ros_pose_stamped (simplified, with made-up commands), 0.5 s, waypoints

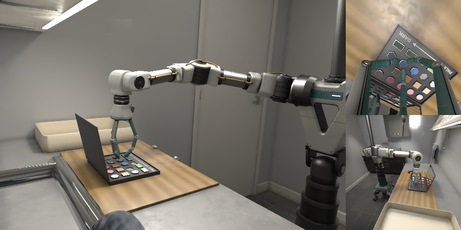R 726 -442 885, 0 0 -100, -12 99 0, 25, tips 0 -20 199, 16 9 199, -17 9 199. Base. Camera 1113 455 1228, -56 -81 -18, -82 57 4
pose: {position: {x: 0.7264, y: -0.4419, z: 0.8851}, orientation: {x: -0.058, y: 0.998, z: -0.001, w: 0.001}}
gripper: {position: 0.0254}
thumb: {thumb_x: 0.0000, thumb_y: -0.0197, thumb_z: 0.1988}
index: {index_x: 0.0159, index_y: 0.0092, index_z: 0.1986}
middle: {middle_x: -0.0167, middle_y: 0.0094, middle_z: 0.1989}
base: {forward: 0.0000, left: 0.0000, turn_left: 0.000}

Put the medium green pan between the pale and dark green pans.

pose: {position: {x: 0.5500, y: -0.5289, z: 0.8945}, orientation: {x: 0.131, y: 0.991, z: 0.002, w: 0.001}}
gripper: {position: 0.0281}
thumb: {thumb_x: 0.0000, thumb_y: -0.0198, thumb_z: 0.1991}
index: {index_x: 0.0181, index_y: 0.0109, index_z: 0.1996}
middle: {middle_x: -0.0180, middle_y: 0.0099, middle_z: 0.1993}
base: {forward: 0.0000, left: -0.0001, turn_left: 0.000}
